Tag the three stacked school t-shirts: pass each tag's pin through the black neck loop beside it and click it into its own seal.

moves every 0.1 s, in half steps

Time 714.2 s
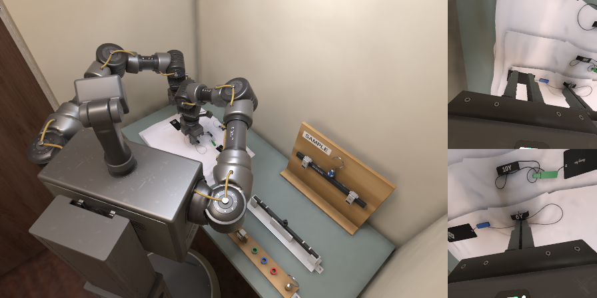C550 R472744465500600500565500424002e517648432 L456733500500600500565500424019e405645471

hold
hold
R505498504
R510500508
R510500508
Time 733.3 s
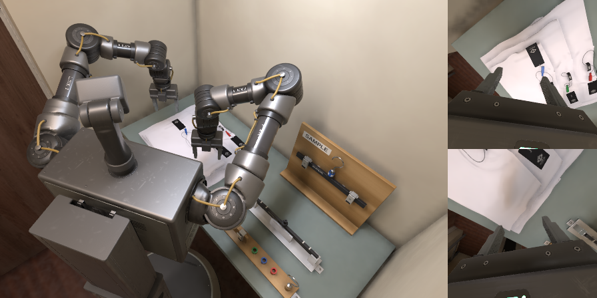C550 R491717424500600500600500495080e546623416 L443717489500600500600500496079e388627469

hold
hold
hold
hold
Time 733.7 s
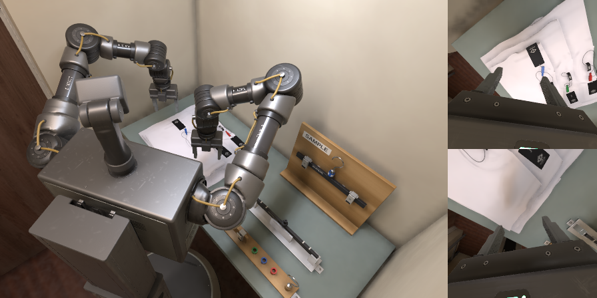C550 R491717423500600500600500495080e546623416 L443717489500600500600500496079e388627469

hold
hold
hold
hold
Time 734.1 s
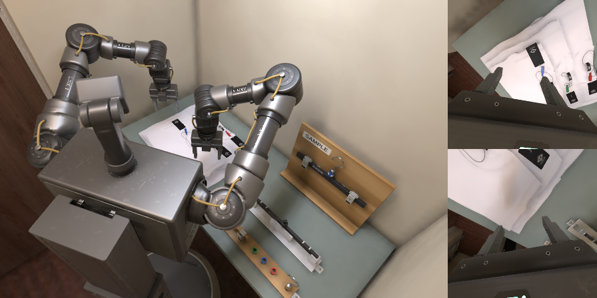C550 R491717423500600500600500495080e546623416 L443717489500600500600500496079e388627469

done
